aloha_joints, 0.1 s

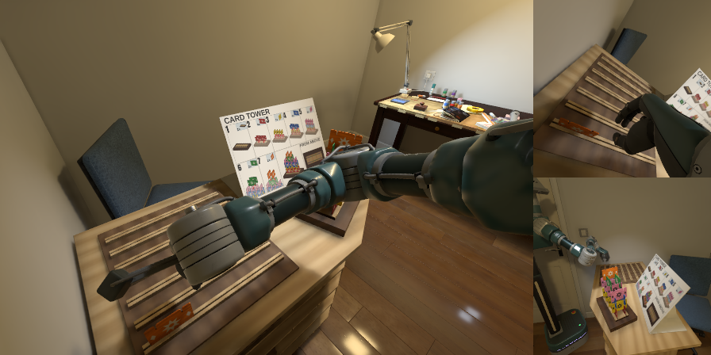R joints 42 47 -61 123 21 -105 94, 474 -177 128, 0 -2 -100, 80 -60 1, 16, tips 15 31 124, 23 62 126, 6 62 125, -10 40 66, -21 39 60. Torso joints 764. Base. Camera 253 30 544, 29 -78 -56, -93 -36 2
[0.728, 0.820, -1.068, 2.141, 0.365, -1.826, 1.644, 0.17, 0.015, 0.031, 0.124, 0.023, 0.062, 0.126, 0.006, 0.062, 0.125, -0.010, 0.040, 0.066, -0.021, 0.039, 0.060, 0.764, 0.000, 0.000, 0.000]

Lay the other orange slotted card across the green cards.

[0.737, 0.727, -1.108, 2.061, 0.322, -1.765, 1.593, 0.17, 0.015, 0.031, 0.124, 0.023, 0.063, 0.126, 0.006, 0.062, 0.125, -0.010, 0.040, 0.066, -0.021, 0.039, 0.059, 0.764, 0.000, 0.000, 0.000]
